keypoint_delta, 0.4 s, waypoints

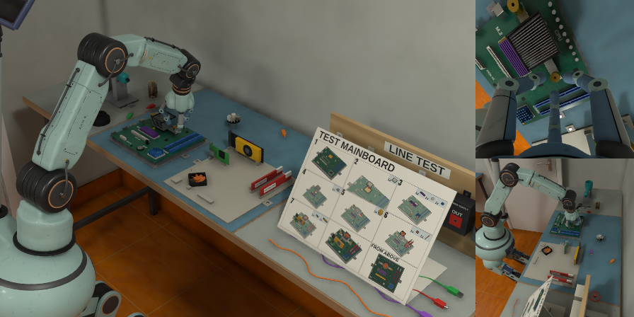R -210 1091 1914, -18 96 21, 94 23 -26, 32, tips 0 -25 147, 20 12 147, -21 12 147. Base. Camera 1148, 0 54 84, 100 0 0

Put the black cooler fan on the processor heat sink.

R481482445521521505612475539t500479500i519511500m481511500 B499500500
